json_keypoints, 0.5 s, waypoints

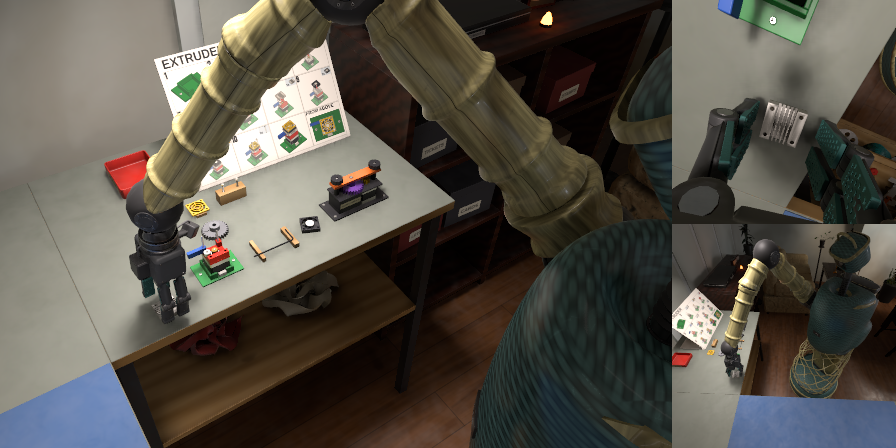R 755 -160 39, 10 2 -99, -81 58 -7, 60. Base. Camera 293 447 895, 17 -71 -68, -97 -26 2
{"arm": {"points": [743.1, -162.1, 158.5, 787.5, -183.1, 42.0, 722.8, -136.5, 36.4]}, "base": [0.0, 0.0, 0.000]}

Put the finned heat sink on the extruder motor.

{"arm": {"points": [757.6, -162.4, 137.3, 791.8, -183.9, 17.5, 726.9, -137.4, 17.2]}, "base": [0.2, 0.0, 0.000]}
